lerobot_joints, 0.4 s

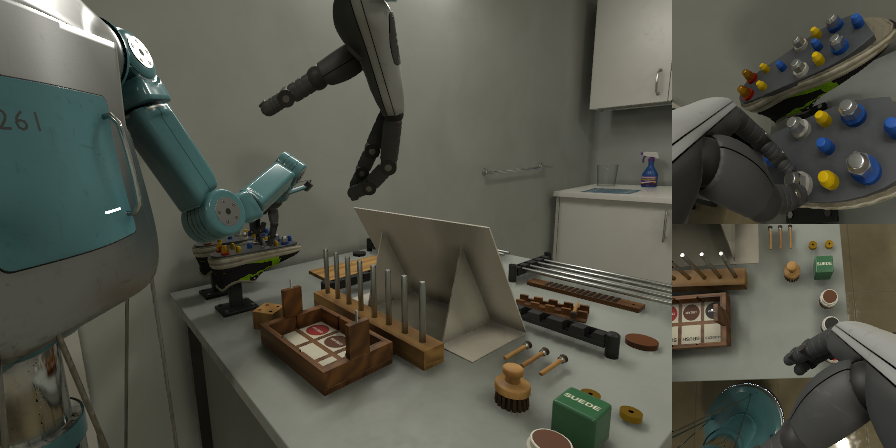R joints 84 18 -70 82 -84 95 -115, 413 -6 423, -72 23 -65, 69 19 -70, 96, tips 15 -12 123, 21 106 124, 4 106 125. L joints 23 6 66 98 -56 -107 76, 147 600 185, 1 -1 -100, 94 -33 1, 2, tips 15 -35 124, 16 -60 125, 6 -44 70. Torso joints 478. Base. Camera 482 -394 416, -13 97 -18, 99 13 -4
{"right_j1.pos": 83.6, "right_j2.pos": 17.6, "right_j3.pos": -69.6, "right_j4.pos": 81.6, "right_j5.pos": -84.2, "right_j6.pos": 95.1, "right_j7.pos": -115.3, "right_grip.pos": 100, "right_thumb_x.pos": 15.0, "right_thumb_y.pos": -12.1, "right_thumb_z.pos": 123.1, "right_index_x.pos": 21.2, "right_index_y.pos": 105.7, "right_index_z.pos": 124.2, "right_middle_x.pos": 4.0, "right_middle_y.pos": 106.3, "right_middle_z.pos": 125.3, "left_j1.pos": 22.6, "left_j2.pos": 6.2, "left_j3.pos": 66.2, "left_j4.pos": 98.2, "left_j5.pos": -56.2, "left_j6.pos": -106.5, "left_j7.pos": 75.8, "left_grip.pos": 2, "left_thumb_x.pos": 14.6, "left_thumb_y.pos": -34.8, "left_thumb_z.pos": 124.0, "left_index_x.pos": 15.5, "left_index_y.pos": -60.3, "left_index_z.pos": 124.9, "left_middle_x.pos": 6.4, "left_middle_y.pos": -43.9, "left_middle_z.pos": 70.2, "t1.pos": 477.6, "forward.pos": 0.0, "left.pos": 0.0, "turn_left.pos": 0.0}

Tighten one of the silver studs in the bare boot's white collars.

{"right_j1.pos": 83.7, "right_j2.pos": 17.6, "right_j3.pos": -69.6, "right_j4.pos": 81.6, "right_j5.pos": -84.2, "right_j6.pos": 95.1, "right_j7.pos": -115.3, "right_grip.pos": 100, "right_thumb_x.pos": 15.0, "right_thumb_y.pos": -12.0, "right_thumb_z.pos": 123.1, "right_index_x.pos": 21.2, "right_index_y.pos": 105.6, "right_index_z.pos": 124.3, "right_middle_x.pos": 4.0, "right_middle_y.pos": 106.3, "right_middle_z.pos": 125.3, "left_j1.pos": 1.2, "left_j2.pos": 0.4, "left_j3.pos": 62.8, "left_j4.pos": 117.6, "left_j5.pos": -24.1, "left_j6.pos": -89.7, "left_j7.pos": 38.5, "left_grip.pos": 0, "left_thumb_x.pos": 17.0, "left_thumb_y.pos": -54.7, "left_thumb_z.pos": 116.5, "left_index_x.pos": 18.6, "left_index_y.pos": -41.7, "left_index_z.pos": 117.6, "left_middle_x.pos": 6.4, "left_middle_y.pos": -44.0, "left_middle_z.pos": 65.8, "t1.pos": 476.9, "forward.pos": -0.1, "left.pos": 0.0, "turn_left.pos": 0.0}
